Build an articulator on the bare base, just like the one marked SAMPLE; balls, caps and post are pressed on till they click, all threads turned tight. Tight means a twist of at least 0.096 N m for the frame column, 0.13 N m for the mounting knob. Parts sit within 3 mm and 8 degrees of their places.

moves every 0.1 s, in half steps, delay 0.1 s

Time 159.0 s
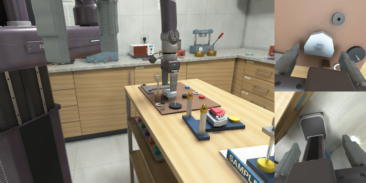C519 R482504317501600500455500410094e442391330 L534564457500600500523500403089e520439451

hold
hold
hold
hold
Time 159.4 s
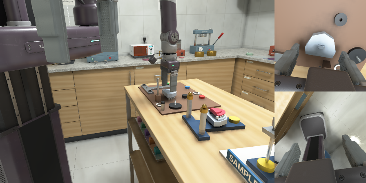C519 R482504317501600500455500410094e442391330 L534564457500600500524500403089e520439451

hold
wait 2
L497514497
L498530495
L499532497
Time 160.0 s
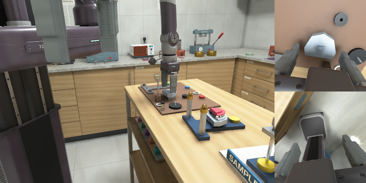C519 R482504317501600500455500410094e442391330 L534568457500600500523500403089e522442451

L500528500
L498516499
hold
hold
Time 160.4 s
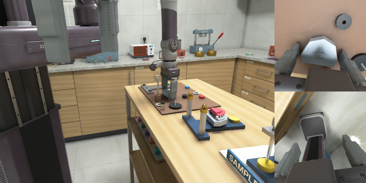C519 R482504317501600500455500410094e442391330 L534572457500600500523500403089e523446452

L496496498501500498460
L498498499500500500460
L498498499500500500460
L498498499500500500490
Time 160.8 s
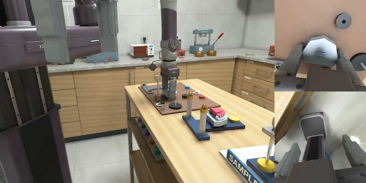C519 R482504317501600500455500410094e442391330 L534572457500600500523500403073e523446451

L498498499500500500490
L498498499500500500490
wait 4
L501480494
L506460481
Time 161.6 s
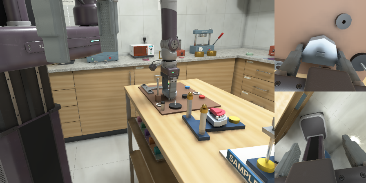C519 R482504317501600500455500410094e442391330 L534572457500600500523500403073e523444451

L516454453500502500500
L526456426500504500500
L535466410500504500500
L537476405
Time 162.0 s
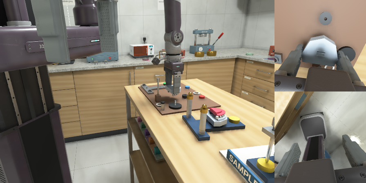C519 R482504317501600500455500410094e442391330 L538563447500600500522500402073e523437442

L540478404498504499500
L539480401
L537480400498502499500
L537480400498504499500
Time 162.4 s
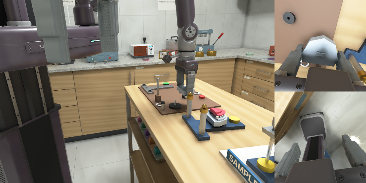C519 R482504317501600500455500410094e442391330 L547558424500600501520501402073e526434421

L538482403
L538482403498504499500
L536486407
L534490412497502501500
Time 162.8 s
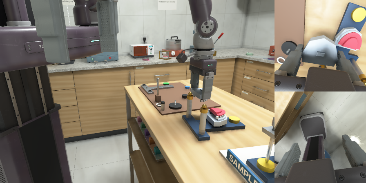C519 R482504317501600500455500410094e442391330 L556555404500600501517501401073e526435407

L528496431
L517502455496502498500
L507502479
L501500494
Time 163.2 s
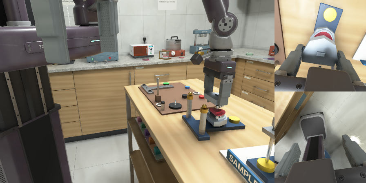C519 R482505317501600500455500410094e442391330 L561555391500600500516500401073e527437401

hold
hold
hold
hold
L498500499
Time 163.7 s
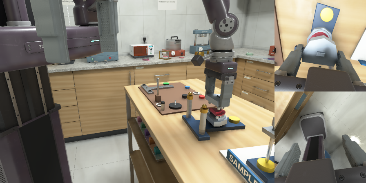C519 R482504317501600500455500410094e442391330 L561555390500600500516500401073e527437401

L499504502
L499508502
L499508502
L498508499
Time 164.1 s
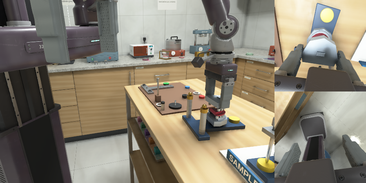C519 R482504317501600500455500410094e442391330 L561557391500600500516500401073e528439401

L498508499
L498508499
L497506501
L497506501
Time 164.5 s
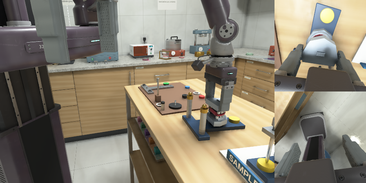C519 R482504317501600500455500410094e442391330 L561559390500600500516500401073e528441401

L497506501
hold
hold
hold
L498500499500500500511
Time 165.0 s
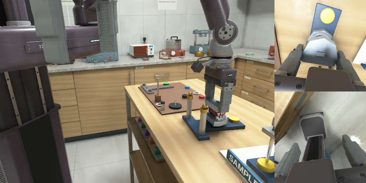C519 R482505317501600500455500410094e442391330 L561560391500600500516500401073e529442401

L497496501
L494480504
L491462511500500500497
L477454534
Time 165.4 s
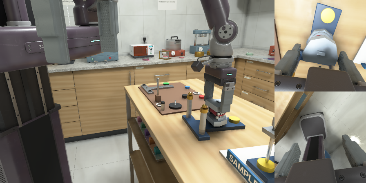C519 R482505317501600500455500410094e442391330 L561557391500600500516500401082e527438402

L461454555500500500497
L452462571
L448474580501500503497
L446484584
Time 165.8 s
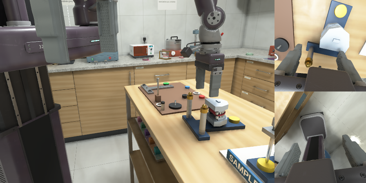C519 R481504317501600500455500410094e442391330 L553548404501600500516499401075e522427411

L445496581502500501497
L450522574
L456550566
L464566554
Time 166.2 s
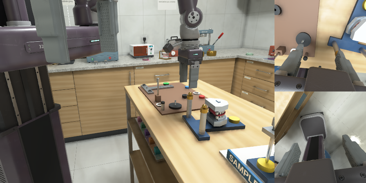C519 R482504317501600500455500410094e442391330 L542551420500600500516500401072e522428422

L470568544
L478556530
Re500498500 L486538518500500500497e500538515
L492520508500500500497
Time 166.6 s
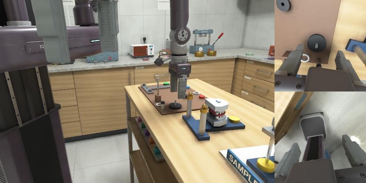C519 R482504317501600500455500410094e442391330 L537564428499600500516500401072e525439428

L495504502501500498500
hold
hold
hold
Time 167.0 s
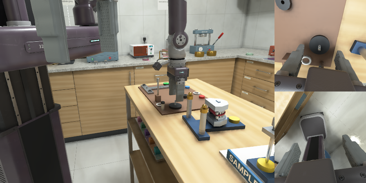C519 R482504317501600500455500410094e442391330 L536566429500600500516500401069e525439428

hold
L497518501
Re501500498 L497540503e501542503
Re502500501 L497544503e495546502
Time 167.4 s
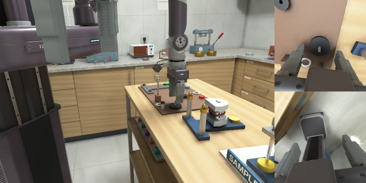C519 R482504317501600500455500410094e442391330 L536570429500600500516500401069e525444428

Re502500501 L497538501e496540500
L497520501e499524502
L498504499e500506500
L498498499e501500498
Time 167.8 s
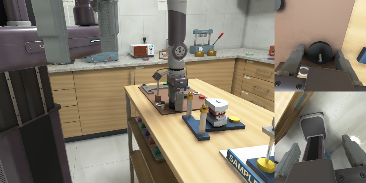C519 R482505317501600500455500410094e442391330 L536576430500600500516500401069e525450428

L498498499500500500460e501500498
L498498499500500500460e500500500
L498498499500500500460e498500499
L497498501500500500490
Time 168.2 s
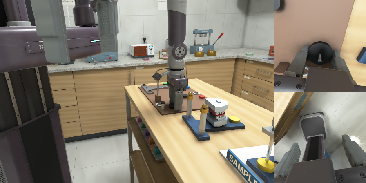C519 R482505317501600500455500410094e442391330 L536576429500600500516500401053e525450428

L497498501500500500490
L497498501501500498490
L498498499
L498498499500500500500
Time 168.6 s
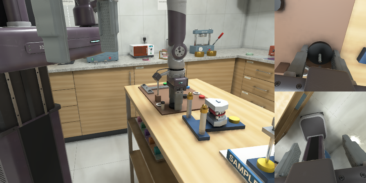C519 R482504317501600500455500410094e442391330 L536576430500600500516500401053e524450428

hold
hold
hold
L496476498
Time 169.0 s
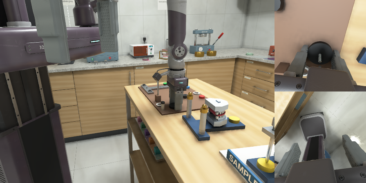C519 R482504317501600500455500410094e442391330 L536576430500600500516500401053e524450428

Re500498500 L496454494500502496500e495454496
Re502498501 L495440481501508487500e491440485
Re502500501 L495434465501512478500e480436472
L496434455500516474500
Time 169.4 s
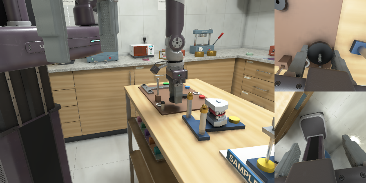C519 R482504317501600500455500410094e442391330 L536564426509600500511499401053e521438425

L494438449499518471500
L494442447498518469500
L494442447496518468500
L494442447496520470500
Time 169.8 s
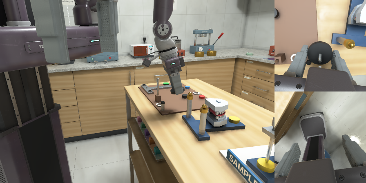C519 R482505317501600500455500410094e442391330 L535551415531595497497498400053e512427417

L493440447493520471500
L493440447491520470500
L493440447491520470500
L493440445491518470500
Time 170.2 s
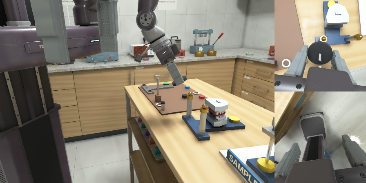C519 R482504317501600500455500410094e442391330 L534538403550585487482496402053e502420412

L493440445488518473500
L491444446483522484500
Re500502500 L488448447477526497500e487466514
Re500502500 L488448447475526507500e494460519
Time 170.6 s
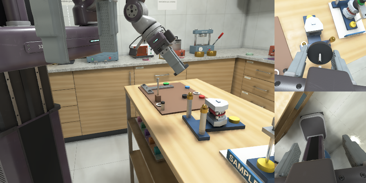C519 R481505317501600500455500410094e442391330 L532526392557576469466487407053e495413411

L485450450476526511500
L484452452479526513500
L485454454482524516500
L487464464487520514500
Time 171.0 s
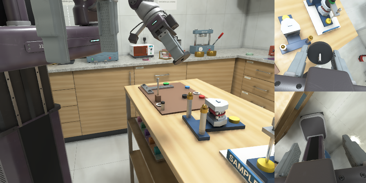C519 R482504317501600500455500410094e442391330 L529516381542575449453470417053e492404414

L491476476492514509500
L494488489
L497496497497502501500
hold
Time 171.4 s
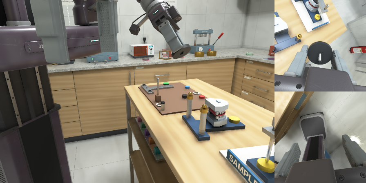C519 R482504317501600500455500410094e442391330 L528513378535575444449465421053e492402415

hold
hold
hold
L499498502
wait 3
L507506503504498495500
Re501500498 L517512505507494490500e494514493
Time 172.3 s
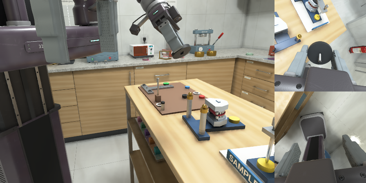C519 R482504317501600500455500410094e442391330 L528513378536575444449465421053e493403415

L526520509513488486500
L536524513518484484500e505522478
L539528515521482483500e518524469
L540532518524482484500
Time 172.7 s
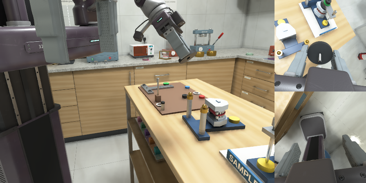C519 R481504317501600500455500410094e441392330 L535518380548575455453479414053e494408410

L540534519527484494500
L538534519524486506500
L537536516519488517500
L535538515517490527500
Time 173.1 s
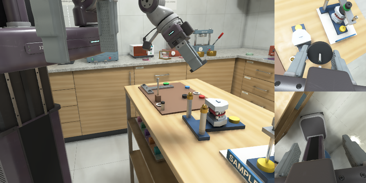C519 R482504317501600500455500410094e441392330 L544526384553581474463495407053e500413405

L535538515515492531500
L533538514513492530500
L533538514513492530500
Re500498500 L533536514511494529500e542536499
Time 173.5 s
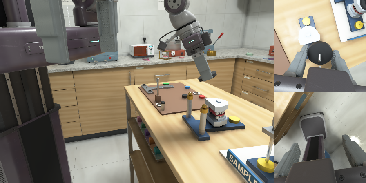C519 R482505317501600500455500410094e441392330 L552535387534593487469498405053e510418404

L533534514511494531500e546544498
L532534516511492531500e552546496
L531534514510492528500e549550497
L528534512509494526500
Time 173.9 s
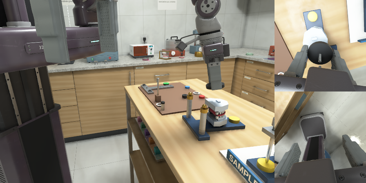C519 R482504317501600500455500410094e441391330 L559543389514599495474499403053e518425403

L518532510505496518500
L507530505503498508500
L500518500
L498504499
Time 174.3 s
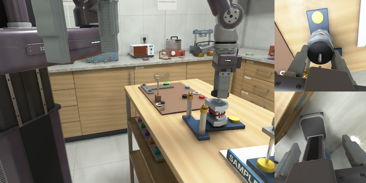C519 R482504317501600500455500410094e441392330 L564551391499600500477500403053e526436403

hold
hold
hold
L498502499500502500500
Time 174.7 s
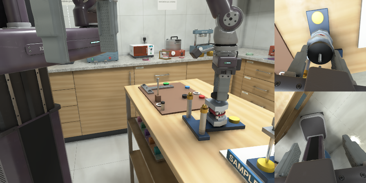C519 R482504317501600500455500410094e441392330 L564551391500600500477500403053e526436403

L496504498500506500500
L497504497500506500500
L497506497500506500500
L496506498
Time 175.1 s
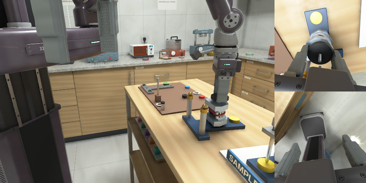C519 R482504317501600500455500410094e441392330 L564553390500600500473500404053e527437402

L497508501
L497508501
L498508499
L498508499
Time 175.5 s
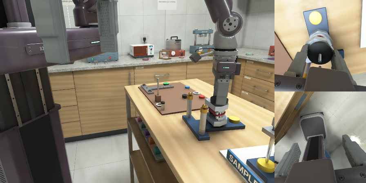C519 R482504317501600500455500410094e441392330 L563554391500600500473500404053e527438402

L497498501
hold
L500498500
hold
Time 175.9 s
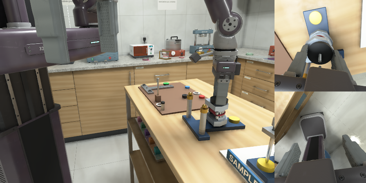C519 R482505317501600500455500410094e441392330 L564554390500600500473500404053e527438402

hold
hold
hold
L500496500
L500494500
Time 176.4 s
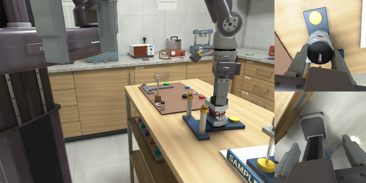C519 R482504317501600500455500410094e441392330 L563554390500600500473500404053e527438402

hold
L497500501500502500500
L497504501
L498506499
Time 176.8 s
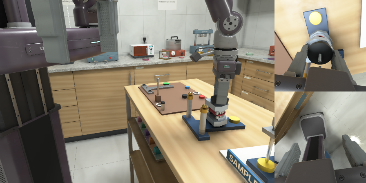C519 R482504317501600500455500410094e441392330 L564554391500600500472500404053e527439402

L498498499
hold
hold
hold
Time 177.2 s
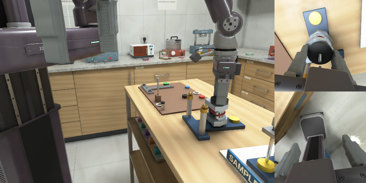C519 R482505317501600500455500410094e441392330 L564554390500600500472500404053e527439402

L497498501
hold
hold
L497496501
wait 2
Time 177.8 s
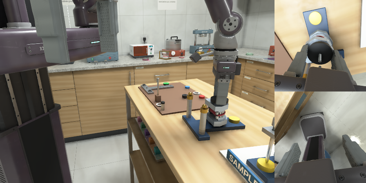C519 R482504317501600500455500410094e441392330 L564554391500600500472500404053e527438402

hold
L497502501
L497506501
L497498501
hold
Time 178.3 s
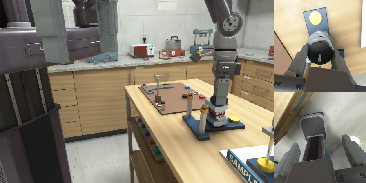C519 R481504317501600500455500410094e441392330 L563554391500600500472500404053e527439402

L500498500
hold
hold
hold
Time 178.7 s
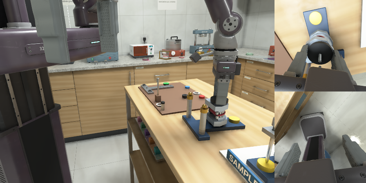C519 R482504317501600500455500410094e441392330 L564554391500600500472500404053e527439402

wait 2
L498496499
hold
L498502499
L497506501
L497498501
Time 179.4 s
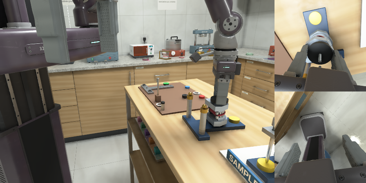C519 R482504317501600500455500410094e441392330 L564554390500600500472500404053e527439402

hold
hold
hold
hold
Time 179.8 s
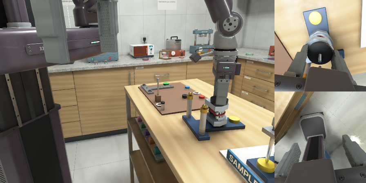C519 R482504317501600500455500410094e441392330 L564554391500600500472500404053e527439402

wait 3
L497496501
hold
L497502501
L498506499
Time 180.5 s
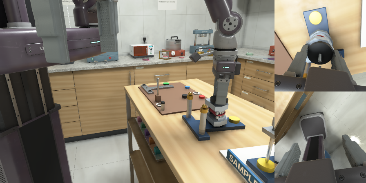C519 R482504317501600500455500410094e441392330 L563554391500600500472500404053e527438402

L498498499
hold
hold
hold
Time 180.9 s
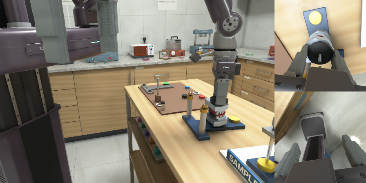C519 R482505317501600500455500410094e441392330 L563554391500600500472500404053e527438402

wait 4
L498496499
L498498499
L498502499
L497506501
L497498501
